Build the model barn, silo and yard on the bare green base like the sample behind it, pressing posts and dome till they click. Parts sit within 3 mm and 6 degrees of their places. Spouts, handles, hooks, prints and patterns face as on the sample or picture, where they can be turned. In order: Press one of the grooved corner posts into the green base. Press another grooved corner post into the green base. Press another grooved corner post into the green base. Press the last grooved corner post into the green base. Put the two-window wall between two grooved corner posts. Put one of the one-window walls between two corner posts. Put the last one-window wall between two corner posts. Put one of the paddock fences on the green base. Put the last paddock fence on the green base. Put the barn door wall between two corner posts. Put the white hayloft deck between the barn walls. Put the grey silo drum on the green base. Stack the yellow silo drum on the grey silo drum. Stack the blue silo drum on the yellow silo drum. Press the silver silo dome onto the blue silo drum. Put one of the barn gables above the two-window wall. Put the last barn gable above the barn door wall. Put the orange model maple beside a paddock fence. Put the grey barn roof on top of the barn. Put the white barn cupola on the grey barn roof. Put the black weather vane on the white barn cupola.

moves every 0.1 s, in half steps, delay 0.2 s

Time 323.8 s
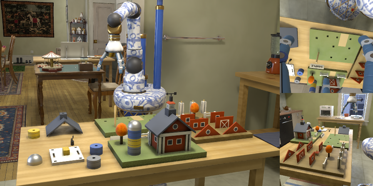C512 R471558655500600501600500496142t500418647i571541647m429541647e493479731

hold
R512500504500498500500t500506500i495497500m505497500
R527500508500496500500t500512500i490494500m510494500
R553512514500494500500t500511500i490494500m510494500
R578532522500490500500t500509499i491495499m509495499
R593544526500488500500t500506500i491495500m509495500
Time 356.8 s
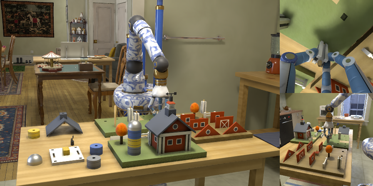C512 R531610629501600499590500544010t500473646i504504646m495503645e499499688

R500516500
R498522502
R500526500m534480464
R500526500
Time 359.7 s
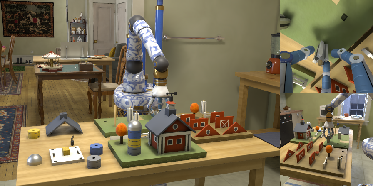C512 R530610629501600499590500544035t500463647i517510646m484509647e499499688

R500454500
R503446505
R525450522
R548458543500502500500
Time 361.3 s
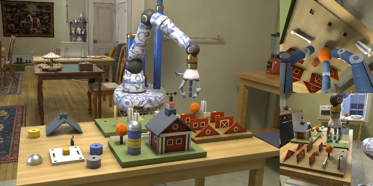C512 R576594671499600500593501537035t500463647i517510646m484509647e516489707

R584508575502504498500
R578510572502504500500
R560514557
R541518538500502498500
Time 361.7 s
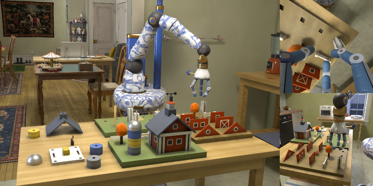C512 R594595687499600500594501534035t500463647i517510646m484509647e526492708

R519514519
hold
hold
hold
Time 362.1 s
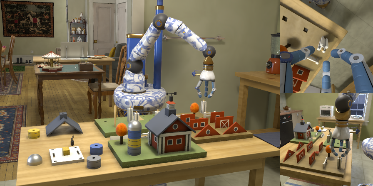C512 R602598694499600500594500533035t500463647i517510646m484509647e533495709

hold
R502512500
R504526501
R504538501
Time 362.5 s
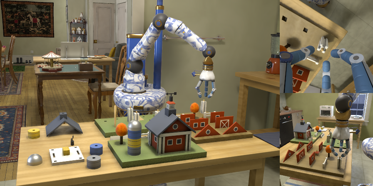C512 R601598694500600500594500533035t500463647i517510646m484509647e533495709

R500542500
R498542500
R498536500
R500522500
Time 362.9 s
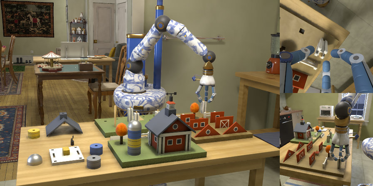C512 R602606694500600500594500533035t500463647i517510646m484509647e536498707

hold
hold
hold
hold
Rt500503500i498499500m503499500
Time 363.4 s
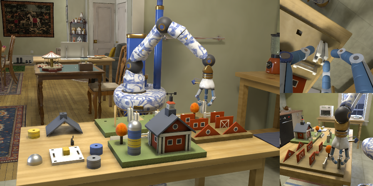C512 R602610694500600500594500533035t500463647i517510646m484509647e538500706

R500500500t500505500i496498500m505497500
Rt500505500i496498500
Rt500505500i496498500m505497500
Rt500505500i496497500m505497500
Rt500505500i496497500m505497500
Rt500501500i496497500m501499500
